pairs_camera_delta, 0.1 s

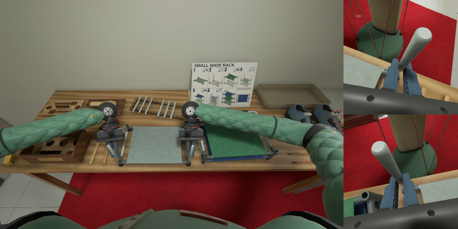R 90 189 700, 0 100 9, -100 0 -1, 10. L -271 191 699, 13 99 10, -98 14 -11, 10. Base. Head 0 50. Camera 1559, 0 -63 -77

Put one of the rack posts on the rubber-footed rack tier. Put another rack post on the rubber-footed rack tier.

R: position x=-1 y=+2 z=+4 rotation rx=+0.1 ry=+0.0 rz=+0.0 grip=-10 | L: position x=-1 y=+3 z=+5 grip=-10 | base forward=+0 left=+0 turn_left=+0.0 | head pan=-0.1 tilt=+0.0
